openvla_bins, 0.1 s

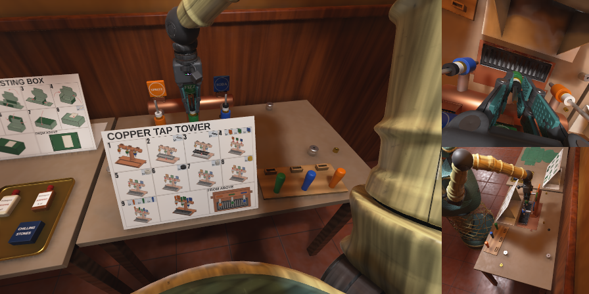R -97 -142 669, 0 72 69, -99 12 -12, 18. Base. Camera 1321, 0 -72 -69

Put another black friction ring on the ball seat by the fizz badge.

128 128 128 128 128 128 84 128 128 128
